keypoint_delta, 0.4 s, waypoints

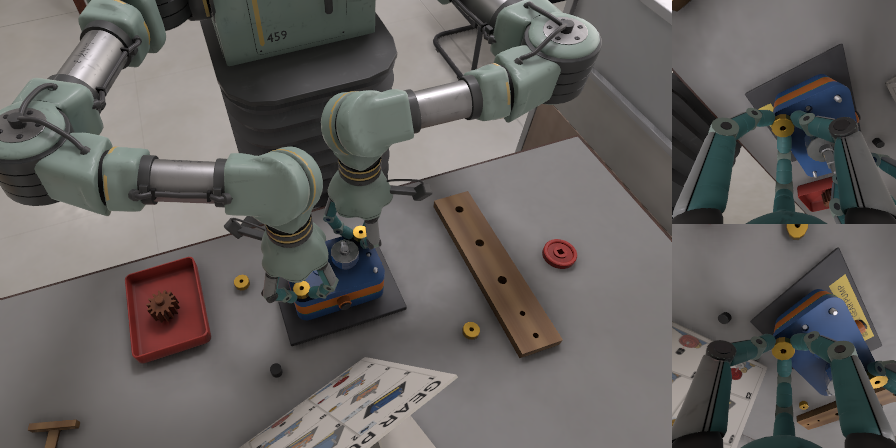R -83 668 374, 0 100 -1, 77 0 64, 21, tips 0 -20 145, 16 8 145, -15 9 145. L 10 669 474, 0 100 0, 37 0 -93, 22, tips 0 18 146, 17 -11 146, -17 -9 145. Base. Camera 763, -4 80 59, 100 5 0

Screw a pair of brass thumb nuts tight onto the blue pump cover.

R500499499497501497502501505t500499500i501500500m499500500 L500499500504500495496500505t500504500i502499501m497499500 B500500500
